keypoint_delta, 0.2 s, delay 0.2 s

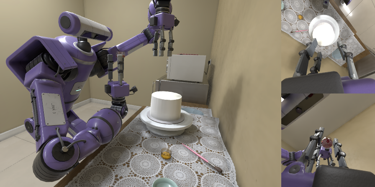R -100 27 641, 0 -100 0, 47 0 -88, 38. L 97 -9 723, 1 100 0, -57 1 82, 62. Camera 391, 1 27 96, 100 -3 0

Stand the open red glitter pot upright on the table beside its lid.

R500500500504500491495500508 L404449460501499504491500498
